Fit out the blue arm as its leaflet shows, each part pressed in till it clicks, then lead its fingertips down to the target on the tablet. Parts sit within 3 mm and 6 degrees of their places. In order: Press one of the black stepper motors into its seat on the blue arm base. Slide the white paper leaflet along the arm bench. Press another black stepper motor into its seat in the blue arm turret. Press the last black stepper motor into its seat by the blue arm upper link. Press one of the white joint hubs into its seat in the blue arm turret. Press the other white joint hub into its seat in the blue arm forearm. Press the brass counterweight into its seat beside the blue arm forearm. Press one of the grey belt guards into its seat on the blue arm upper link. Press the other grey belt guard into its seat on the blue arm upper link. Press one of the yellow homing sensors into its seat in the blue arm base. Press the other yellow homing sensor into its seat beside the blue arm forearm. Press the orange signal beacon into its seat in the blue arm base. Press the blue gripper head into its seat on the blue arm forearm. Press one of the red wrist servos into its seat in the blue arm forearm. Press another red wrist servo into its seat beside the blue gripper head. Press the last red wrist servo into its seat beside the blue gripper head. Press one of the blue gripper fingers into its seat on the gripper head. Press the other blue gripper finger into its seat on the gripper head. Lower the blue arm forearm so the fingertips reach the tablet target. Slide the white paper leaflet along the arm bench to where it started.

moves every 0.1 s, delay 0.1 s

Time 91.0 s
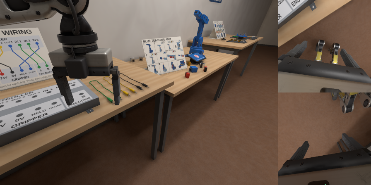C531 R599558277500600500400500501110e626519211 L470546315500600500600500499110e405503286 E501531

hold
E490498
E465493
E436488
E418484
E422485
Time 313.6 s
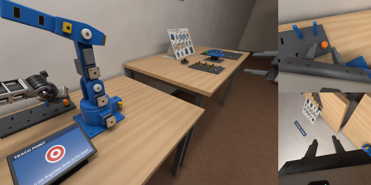C530 R598532360479522595462588471048e622550243 L398589388482571568597500525047e383537283 E515530

L498519510
L497522512
L497521512
L498516509
L499508505
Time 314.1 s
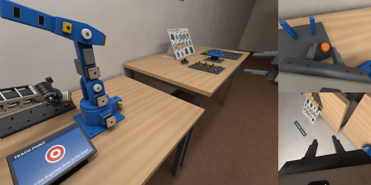C530 R598532360479522595463588471048e622550243 L397599393482571568597500525047e387539289 E515530

hold
hold
L500499500500500500469
hold
hold
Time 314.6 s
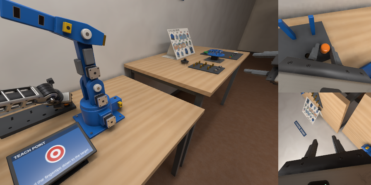C530 R598532360479522595463588471048e622550243 L397600394482571568597500525027e388540290 E515530

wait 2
L500498500
L500496500
L500494500
L500494499
L500492499
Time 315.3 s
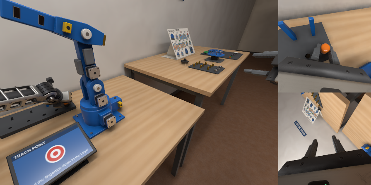C530 R598532360479522595463588471048e622550243 L397598394482571568597500525027e387540290 E515530

L500492500
L500494500
L500498500
hold
hold
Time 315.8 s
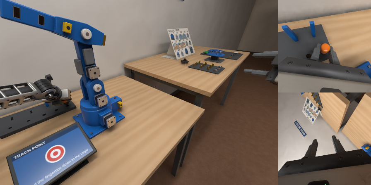C530 R598532360479522595463588471048e622550243 L397595394482571568597500525027e387539289 E515530

L502492498
L505482494500500499500
L514474484499500496500
L523471473497499494500
R500500500 L531470464495498493500
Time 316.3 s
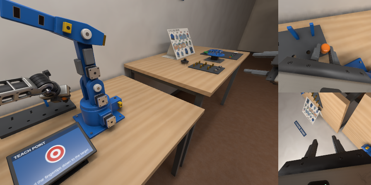C530 R598532360479522595463588471048e622550243 L401587389484572567597497526027e385537286 E515530

L537471459495498492500
L540473457494497491500
L541475457494497491500
L543476457494497491500
L544476458494496492500
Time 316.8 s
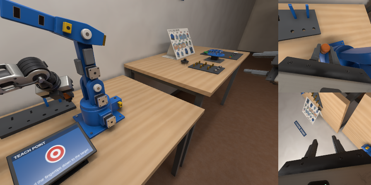C530 R598532360479522595462588471048e622550243 L421572367493579560594485531027e380534278 E515530

L545476459493496492500e505491508
L547477461493496492500e509488514
L549477463493495493500
L550477465493494495500
L552477471493493496500
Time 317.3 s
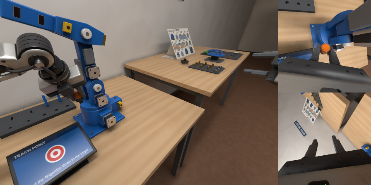C530 R598532360479522595463588471048e622550243 L443561348499585552589477539027e383530283 E515530

L552478478494492497500
L548481492495491500500e544473538
L540486507497490504500e546476534
L529494526499490507500
L519501542502490510500e545485523
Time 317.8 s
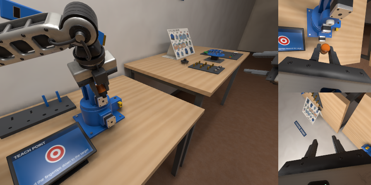C530 R598532360479522595462588471048e622550243 L468550341493590543581480555027e403518303 E515530

L508508554504491512500e541486517
L499512560506492513500e538494515
L492519561506493513500
L489524559506494513500
L488531555507496512500
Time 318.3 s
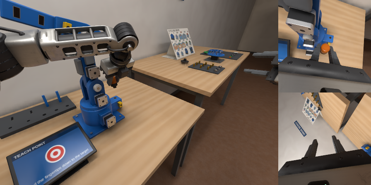C530 R598532360479522595463588471048e622550243 L471556371464582545573495568027e425514313 E515530

L487536550507497511500
L488541540505498508500
L491543528503499506500
L495537516
L498527507502501501500
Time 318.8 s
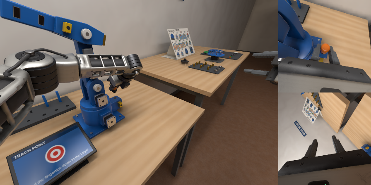C530 R598532360479522595463588471048e622550243 L465576392449571548569500572027e439525318 E515530

L499514502501501500500
hold
hold
hold
L500502500
L500504500
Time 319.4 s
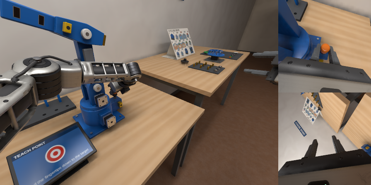C530 R598532360479522595463588471048e622550243 L465581393450571549570500572027e440529319 E515530

L500506500499500500500
L500506500
L500506500
L500506500
L500506500
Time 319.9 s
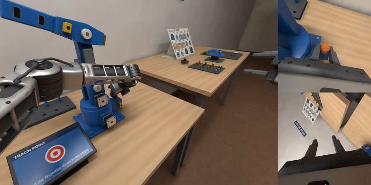C530 R598532360479522595462588471048e622550243 L465584393450571549570500572027e440530319 E515530

L500505500
L500504500
hold
L500502500
hold
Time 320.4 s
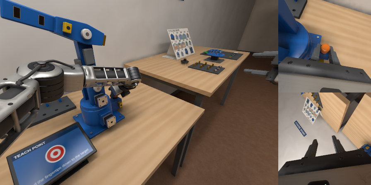C530 R598532360479522595463588471048e622550243 L465586393449571549570500572027e441531319 E515530

hold
L500506500
L500509500
L500513500
L500515500
L500511500
L500507500
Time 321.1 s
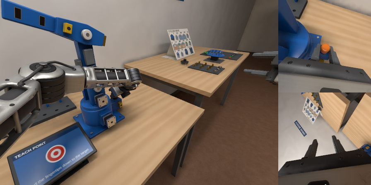C530 R598531360479522595462588471048e622550244 L465586394449570550569500572027e441532319 E515530

L500506500
hold
hold
L500502500
L500499500
L500498500
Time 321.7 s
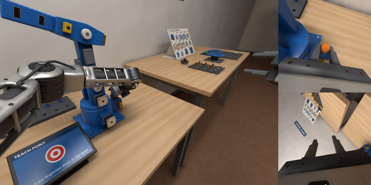C530 R598532360479522595462588471048e622550243 L465586393449571549570500572027e441531319 E515530

hold
hold
L500498500500500501510
L500498500500500501507
L501499500500501500500
hold
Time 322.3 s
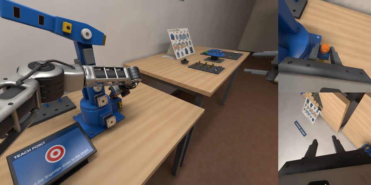C530 R598531360479522595462588471048e622550243 L465586393449571549570501572034e441531319 E515530

R496504499498498499500 L501496499
R490510497495494499500 L502489497
R480518493490489498500 L504482496
R468527488486483496500 L505479495
R457530482484477495500 L505476491498501500500
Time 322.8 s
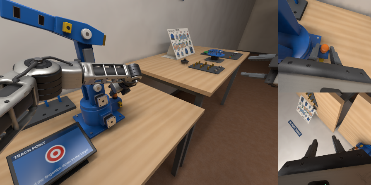C530 R594536358471530591467586461048e622550244 L466581392450571549570500571034e440529319 E515530

R451530476484472494500 L503475485496504501500
R448528471486469494500 L505472475493509500500
R446526468487467494500 L511470464491513497500
R447524466489467493500 L517469455491515495500
R450522465491467492500 L520473450491516494500
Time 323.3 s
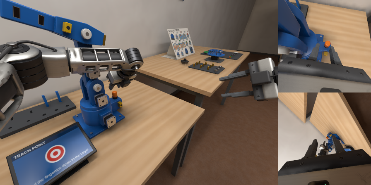C530 R568551345438556555504573432048e618551251 L470567381457576548578505562034e433520316 E515530

R453523465492467491500 L520479448492515493500
R456524466493467489500e483497525 L517486450492512494500
R461525468494469487500 L513492457493509495500
R468524472496473486500 L509496468495506497500
R476522479498478487500 L505499481497503498500
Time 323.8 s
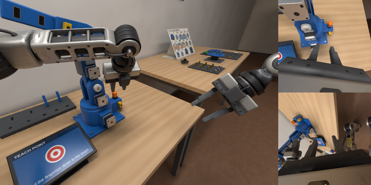C530 R544564327432573505557557441048e610551263 L479557356477586546592503540034e422514312 E515530

R485516486499484489500 L502500492
R492509492499491493500
R496504497
hold
hold
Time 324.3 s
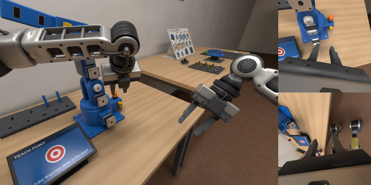C530 R536571320446583488578545457048e604550270 L480556351480587544593502538034e421514311 E515530

hold
B500500502
B500500506
B500500513
B500500520
B500500528
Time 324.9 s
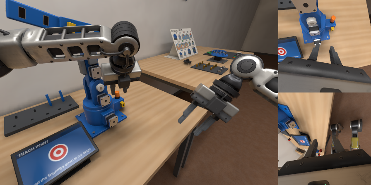C530 R536571320445583488578545457048e604551269 L480557351480587544593502538034e422514312 E515530

B500500534
R500500500500499500500 L499500500 B500500541
B500500547
R499500500 B500500553
B500500558
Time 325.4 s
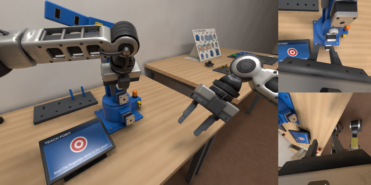C530 R536571320445583487578545458048e604551268 L480557351480587544593502538034e423514313 E515530

B500500563
L499500500 B500500568
B500500572
B500500576
R499500501 B500500579
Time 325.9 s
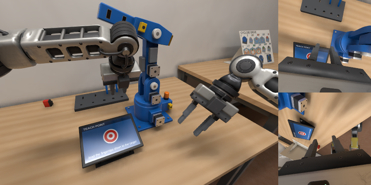C530 R536571320445583487578545458048e605551267 L480557351480587544593502538034e423514313 E515530

B500500582
B500500584
B500500585
B500500585
B500500586
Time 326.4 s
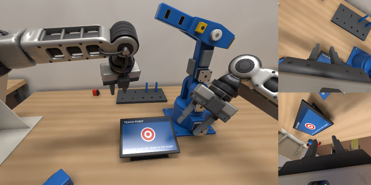C530 R536571320445583487578545458048e603551270 L480557351480587544593502538034e420514311 E515530

B500500586
B500500585
B500500583
B500500581
B500500578
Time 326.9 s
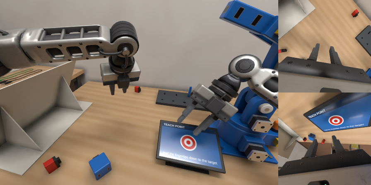C530 R536571320445583487578545458048e605550267 L480557351480587544593502538034e423514313 E515530

B500500575
B500500571
B500500567
B500500562
R501499499 B500500557
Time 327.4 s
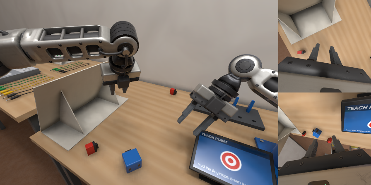C530 R536571320445583487578545458048e604550268 L480557351480587544593502538034e423514313 E515530

B500500551
L501500500 B500500545
B500500539
B500500533
B500500526
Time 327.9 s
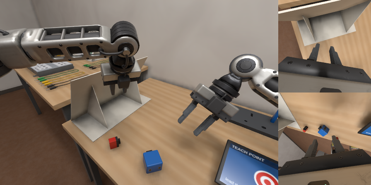C530 R536571320445583487578545458048e604550269 L480557351480587544593502538034e422514312 E515530

B500500519
R501501500 L501500500 B500500511
B500500505
R501500500
hold
hold
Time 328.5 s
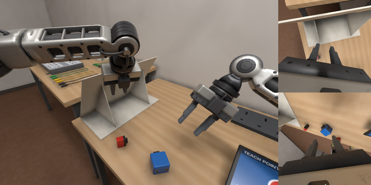C530 R536571320445583488578545458048e603551270 L480557351480587544593502538034e421514311 E515530

E491498
E468493
E438487
E415483
E412483
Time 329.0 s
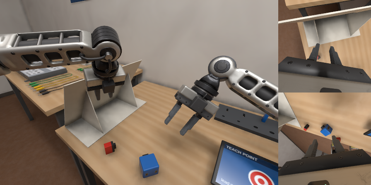C528 R522572324448583479584545470048e596551285 L462557346473587541586502551034e409514298 E506528

E433487
hold
hold
hold
hold
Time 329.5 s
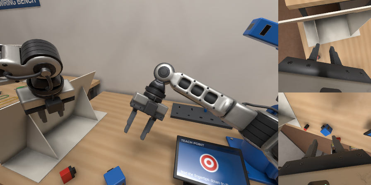C525 R494573326456583466589545494048e576552309 L430559331463587532568502573034e393516270 E490525

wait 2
R499501499500499499500 L500499499500500499500
R497507496501496496500 L500494496501500496500
R495513492502492492506 L501488492502500492500
R491519486504486486500 L501479483502500488500
R487524482505480482510 L501474475501500484500
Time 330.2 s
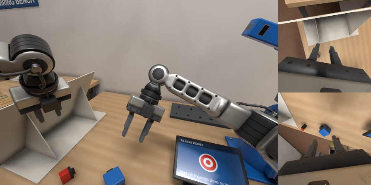C525 R493576325463586464592540501054e573552310 L430556329468589533568497573034e391516267 E490525

R481524479506475481500e453480510 L500473469500500482500
R478521478508472482508e449470508 L501476467498499482500
R477516480510474486500e453472503 L501483472497498486500
R478512484509479491500e460478499 L501490480497498490500
R485513489507486496500e476490498 L501495489
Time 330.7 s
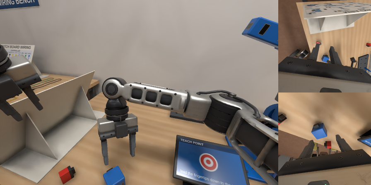C525 R483587314507595470589507545072e549542314 L431543314495595532563478574034e381516253 E490525

R492514493505492498500e489501498
R497510497502496500500e496503500
hold
hold
hold
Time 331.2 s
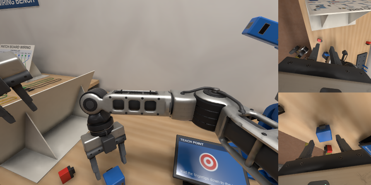C525 R479591310515597479581500558072e542539313 L431541311498595530562477575034e380516251 E490525

R501508498500501500500
R502517497
R503525495
R504529495
R504528495
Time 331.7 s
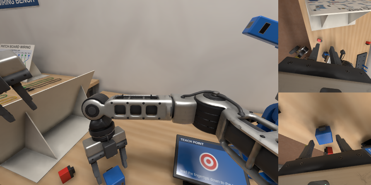C525 R479597309515597479582500558072e543542313 L431541311498595531562477575034e380516251 E490525

R502521497
R501511499
hold
hold
R500500500500500500470
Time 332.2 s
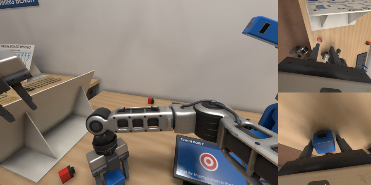C525 R481606308515597479582500558072e544547313 L431541311498595531562477575034e380516251 E490525

hold
hold
hold
R500499500
R500497500
R500494500
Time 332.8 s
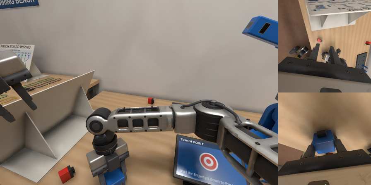C525 R481606308515597479582500558054e544547313 L431541311498595531562477575034e380516251 E490525

R500491500
R500490500
R500493500
hold
hold
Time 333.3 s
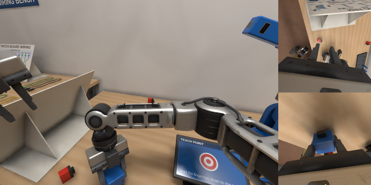C525 R481602308515597479582500558054e544546313 L431541311498595531562477575034e380516251 E490525

hold
R504492497498501497500
R509483494496504493500e497488501
R515475492496511489500e502482501
R520470491497518487500e506474502 L500500500
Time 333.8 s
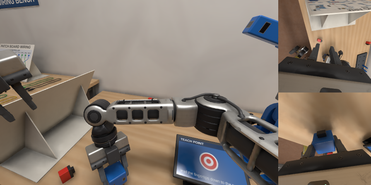C525 R483597306520595475584496554054e544543313 L431541311498595531562477575034e380516251 E490525

R524465493500524486500e511464501
R527463495502528485500e517460499
R528460498505531486500e523463497
R529460501507531488500e527466495
R529461504509531489500e528461491
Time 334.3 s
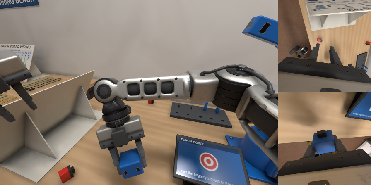C525 R497578304528590466596473508054e551526313 L431541311498595531562477575034e380516251 E490525

R529461507510531490500e529460487
R529461509511531492500e532467485
R529461512512531494500e534474484
R530461515512531496500e536476481
R531460517512531498500e536478479
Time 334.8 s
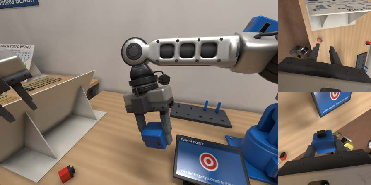C525 R512558309522593470579465449054e568508307 L431541311498595531562477575034e380516251 E490525

R531459519512531501500e535482477
R530458522513531503500e533485476
R531458524512531505500e531489476
R531457526511531507500e528492477
R531456528510530510500e525495479
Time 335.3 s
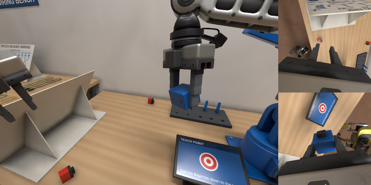C525 R529535320503599484537484408054e586499295 L431541311498595531562477575034e380516251 E490525

R530455529509529513500e522497481
R530454530508527515500e517498484
R530454530507524517500e512499488
R530454531505522519500e507498492
R529455530504519520500e503497495
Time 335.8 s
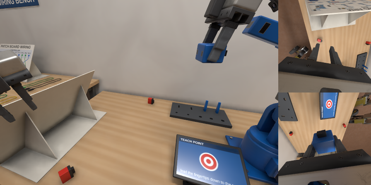C525 R545511336472596504489501401054e597497285 L431541311498595531562477575034e380516251 E490525

R527459527504515519500
R525464523504510516500
R520475516503505511500
R515486510502501507500
R507495504
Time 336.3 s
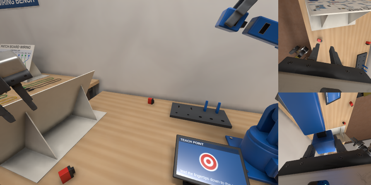C525 R558493347448584517469500405054e596496285 L431541311498595531562477575034e380516251 E490525

R502499501
R499500500501500500500
hold
R500500500
hold
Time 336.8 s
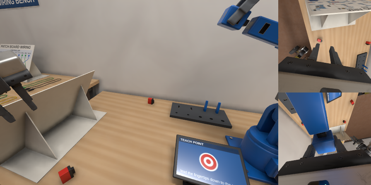C525 R560492348446582518469500405054e595496286 L431541311498595531562477575034e380516251 E490525

R502500499
R504501499500499501500
R505501499
R506502499
R506502498
R505502498
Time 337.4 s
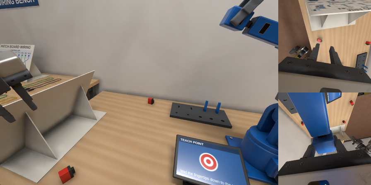C525 R561493348445582517470500405054e596496285 L431541311498595531562477575034e380516251 E490525

R505502498
R507502498500500500500
R507502498
R507502498
hold
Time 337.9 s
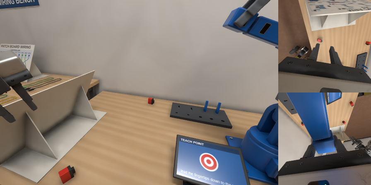C525 R563493347445581517471500404054e599498284 L431541311498595531562477575034e381516251 E490525

hold
R505502499
hold
R509503498
R513505497
R516506496
R517506496
R511504498
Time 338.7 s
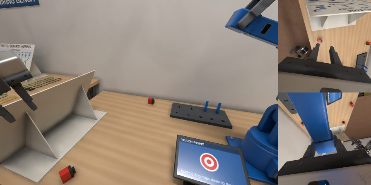C525 R565494346444581518471501404054e600499284 L431542311499595531562477575034e381516251 E490525

R507502499
R506502499
R506502499
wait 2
R503500500
R499499501
